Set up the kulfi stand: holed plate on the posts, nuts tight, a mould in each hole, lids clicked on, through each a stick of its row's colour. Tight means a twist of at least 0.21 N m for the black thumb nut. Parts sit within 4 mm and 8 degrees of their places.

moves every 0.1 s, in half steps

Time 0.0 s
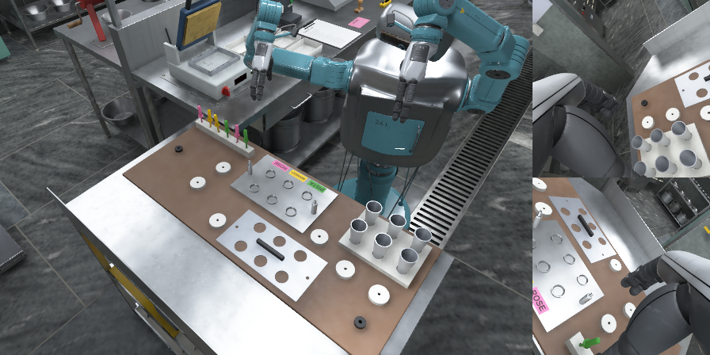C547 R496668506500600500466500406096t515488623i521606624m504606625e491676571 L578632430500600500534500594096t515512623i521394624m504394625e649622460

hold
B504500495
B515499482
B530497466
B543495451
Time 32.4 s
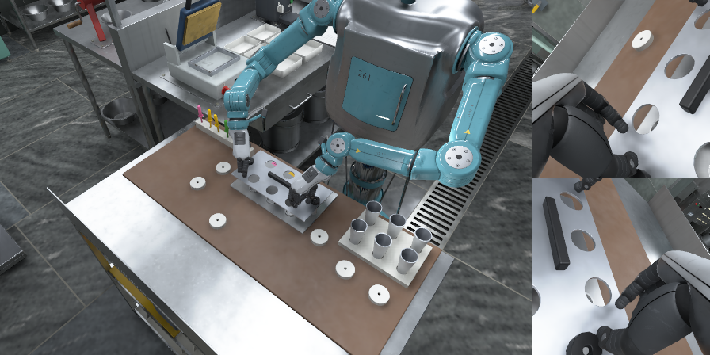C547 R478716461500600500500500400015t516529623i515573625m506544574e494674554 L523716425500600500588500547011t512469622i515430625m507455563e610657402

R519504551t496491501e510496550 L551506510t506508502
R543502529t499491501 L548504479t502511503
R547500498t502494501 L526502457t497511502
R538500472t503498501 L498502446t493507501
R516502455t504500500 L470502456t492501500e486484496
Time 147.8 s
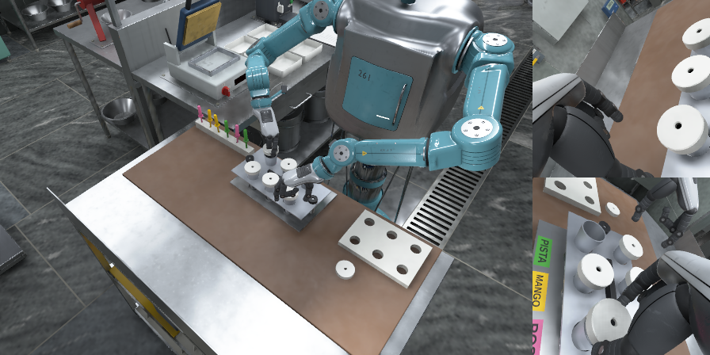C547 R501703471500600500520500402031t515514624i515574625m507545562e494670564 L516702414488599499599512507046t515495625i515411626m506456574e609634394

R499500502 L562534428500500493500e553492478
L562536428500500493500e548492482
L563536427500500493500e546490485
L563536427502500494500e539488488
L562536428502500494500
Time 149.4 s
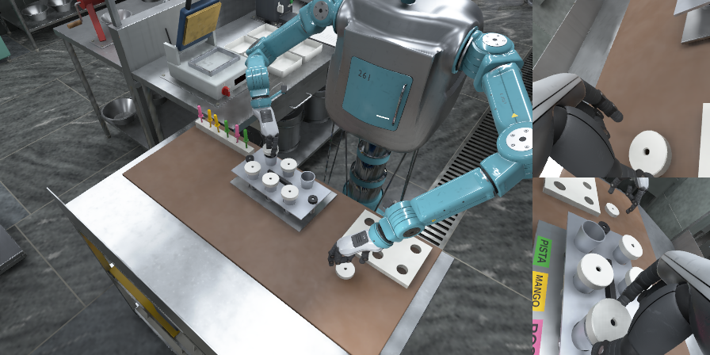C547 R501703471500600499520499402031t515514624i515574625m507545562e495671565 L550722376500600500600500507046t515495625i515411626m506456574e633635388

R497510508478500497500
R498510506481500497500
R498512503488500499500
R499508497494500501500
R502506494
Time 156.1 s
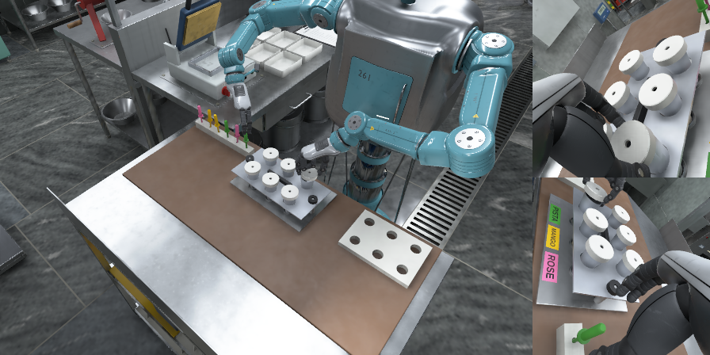C547 R479700500500600495520495402067t515507624i521587625m504591625e497647591 L529705444487599499599513507031t515486624i515425625m506455563e610642396

Rt500515500i500488500m500488500 L499508502
Rt500513500i500488500m500488500 L493506500
Rt500510500i500489500m500488500 L491506499501500496500
Rt500502500i500495500m500489500 L494508498501500491500
Rt500502500i500496500m500495500 L496508499500500486500
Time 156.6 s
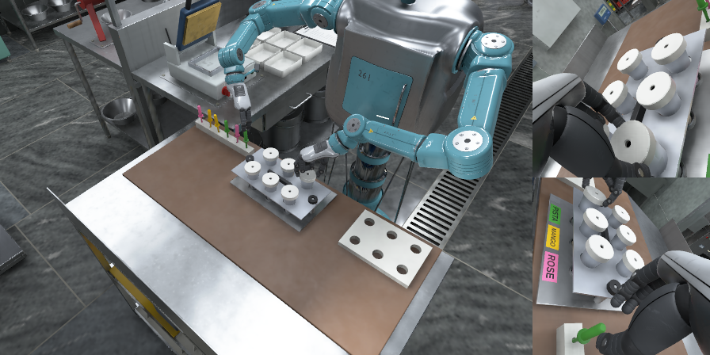C547 R479700500500600495520495402033t515523624i521570626m504572625e497647591 L528707444488599499599512507031t515486624i515425625m506455563e609643397

Rt500499500m500500499 L497506501501500481500
Rt501506499i500494499m500499499 L497506501501500484500e478476504
Rt500502500i500499500m500498500 L498506499501500488500
Rt500506499i500497499
Rt500499500i500503500
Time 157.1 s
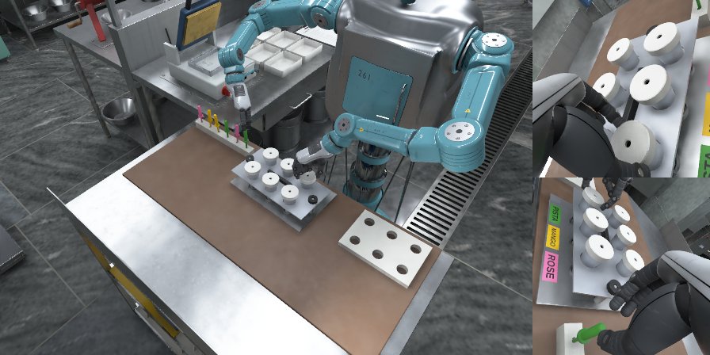C547 R479700500500600495520495402026t515527624i521566625m504569625e497647591 L528709444499600500600501507031t515486624i515425625m506455563e604638398

Ri500502500 L502500501501500498500
hold
hold
Lt502481497i502519496
Re508522496 Lt502484498i502516497
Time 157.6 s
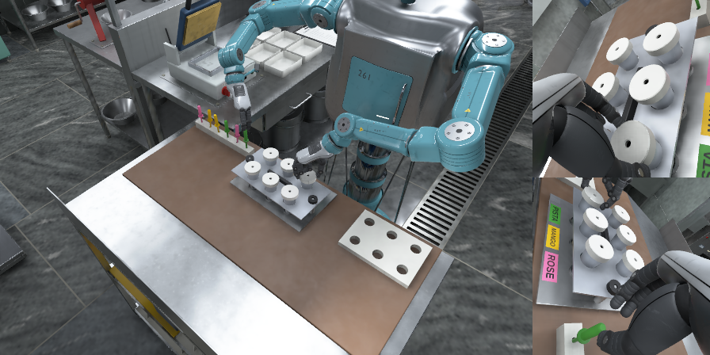C547 R479700500500600495520495402028t515525624i521568625m504569625e497647591 L528708444500600500600500507031t515486624i515424625m506455563e604638398

Re519546493 Lt502487499i502514498
Re524556489 Lt501488499i501513498
Re524556485 Lt501489499i501512498
R500504500t500503500i500497500m500497500e524556482 Lt501492499i501507499
R500520500t500504500i500496500m500495500e524548485 L500500500500502500500t500498500i500502500
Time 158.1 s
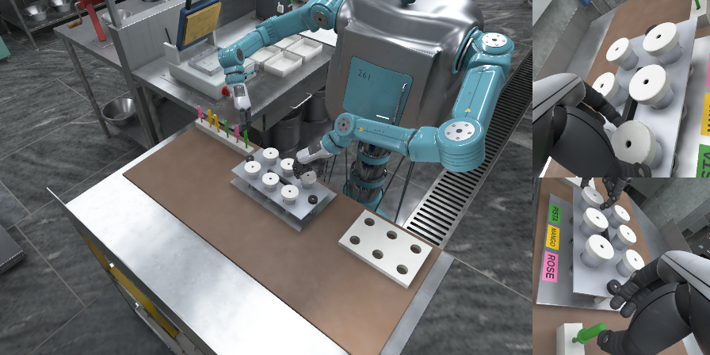C547 R479701500500600495520495402025t515527624i521566625m504567625e503661588 L528709445500600500600500506032t515487624i515424626m506455563e604638398

R499532502499498502500i500496500e520534492 Lt500501500i500499500
R499536502t500503500i500496500m500495500 Lt500501500i500499500
R500536500t500503500i500496500m500495500 Lt500502500i500498500
R500526500t500503500i500496500m500495500 L499498497t500502500i500498500
R500516500t500503500i500496500m500495500 L501494498t500506500i500492500m500501503
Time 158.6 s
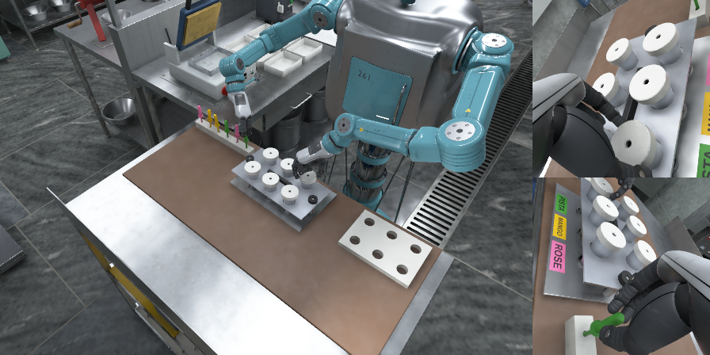C547 R479709500500600494520494402013t516532624i521560625m504560625e507667587 L528708444500600500600500506036t515489624i515421626m506455563e604638398

Rt500503500i500496500m500495500 L500486500t500508500i500490500m500501507
Rt500503500i500495500m500495500 L499480502499498502500t500505500m500502507
R500500500t499503500i500495500m500495500 L493478500498498506500m500500506
Rt499501500i500495500m500495500 L485480497499500512500m500500505
Rt500502499i500499499m500500499 L471484497499500516500
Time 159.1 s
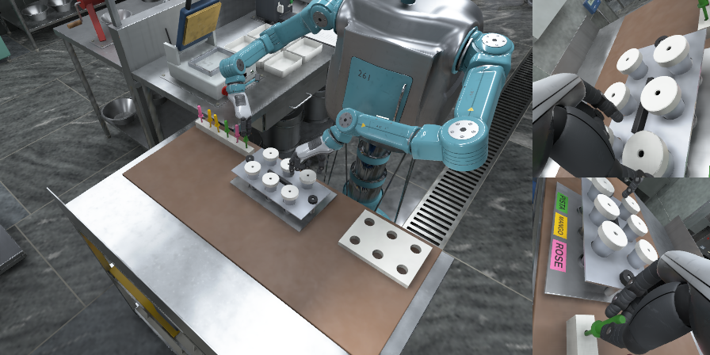C547 R479710500500600494520494402006t515533625i521554626m504553626e507667587 L526703444494600500600506506046t515495624i515412626m506457572e605637397

R500492500t501506498i499498498m500499498 L461492498499500519500
R500470500500502500500t501509497i499497498 L462502499499500519500m500500501
R500442500 L474510499500500514500e497518508
R502416497501504498500t500504499i500497499 L488518499
R505402489503504499500 L498522499
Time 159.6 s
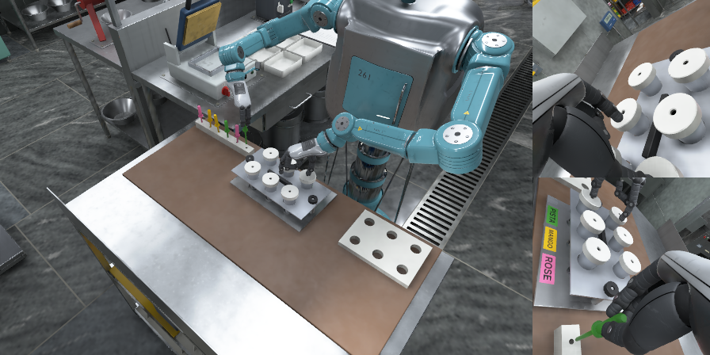C547 R479695500500600495518495402005t516535624i521555625m504555625e504663588 L518704444483598499598517506047t515497624i515412626m506457574e604641399

R514404471503504499500 L501528498
R522416450503504499500 L499532497
R531440429501504498500m500498500 L502532497t501498501
R538464415501504498500t500505499e448498430 L504526498t501497501
R543484406501504498500i500496499e462532405 L504508498
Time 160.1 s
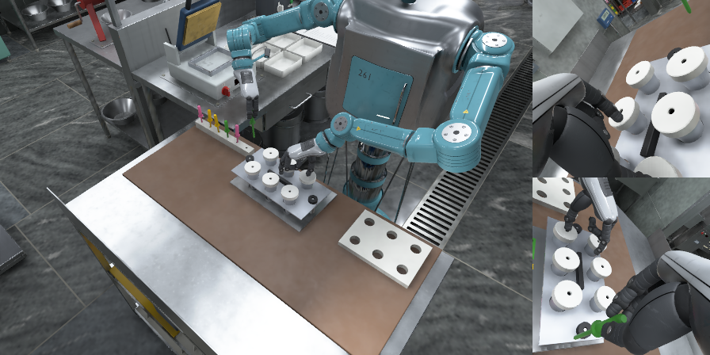C547 R487679484500600498514498401005t516535624i521555625m504554625e490655577 L519704444485599499599515506046t514496624i515412626m506457574e603640399

R547494401500504500500t500506499m500498499 L507492493
R549496401500504500500t500504499i500497499 L520482477499500502500t502499500
R551496402500504500500 L541474460499500497500t501500500
R550498404t500505499i499497499 L558470445500500493500t500501500e563458463
R548500402500502500500t500506498i499496499 L568468435501500491500e572446464
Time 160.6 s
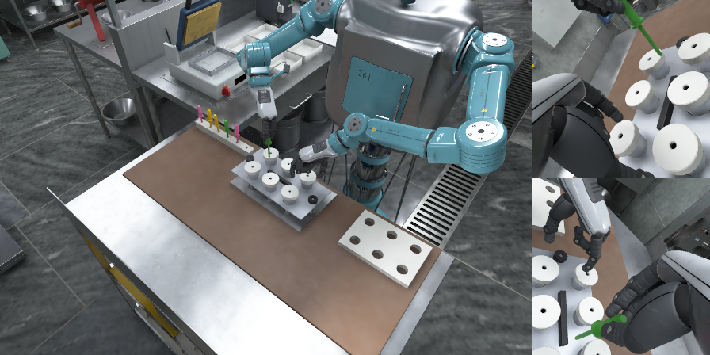C547 R500678457500600499511499401005t515535624i521555625m504554625e486665546 L528698434488599499599512506045t516495625i515412626m506457574e612635394

R547500404500504500500 L571468430502500489500e579442468
R549500405500504500500t500507498i500495499m501496499 L571466430501500488500e583442473
R549500405500504500500i500495498 L573466431501500488500e582444482
R544504412 L568468435501500488500e577448489
R534514434500502500500 L556474446502500489500e560458497
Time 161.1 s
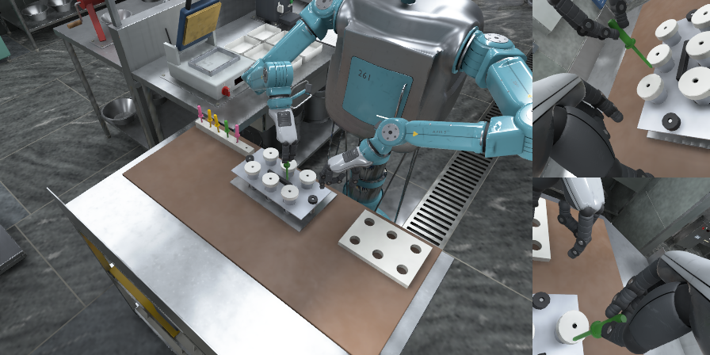C547 R513679433500600500508500400004t515535624i521554625m504554626e492667518 L547690416497600500600503506046t515495625i515412626m506457574e634621388

R519520460500502500500 L540482462501500491500
R507514483 L519490482
R502506497 L505498496
hold
L498500499
